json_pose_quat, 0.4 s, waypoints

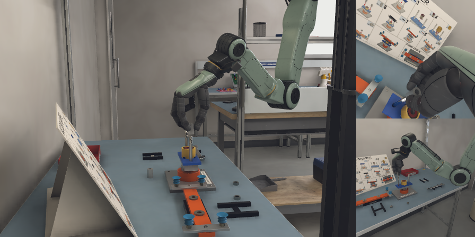R 477 353 195, 0 0 -100, 98 21 0, 10, tips 20 41 148, 31 68 150, 8 72 149, -13 51 67. Base. Camera 425 1383 389, 9 -98 -17, -100 -9 -1
{"arm": {"position": [0.477, 0.353, 0.195], "rotation": [0.002, 0.627, 0.779, 0.001], "gripper": 0.010, "thumb": [0.020, 0.041, 0.148], "index": [0.031, 0.068, 0.150], "middle": [0.008, 0.072, 0.149], "ring": [-0.013, 0.051, 0.067]}, "base": [0.000, 0.000, 0.000]}

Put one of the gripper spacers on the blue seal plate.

{"arm": {"position": [0.477, 0.354, 0.171], "rotation": [0.002, 0.627, 0.779, 0.002], "gripper": 0.000, "thumb": [0.020, 0.049, 0.146], "index": [0.030, 0.065, 0.149], "middle": [0.008, 0.068, 0.148], "ring": [-0.013, 0.051, 0.068]}}
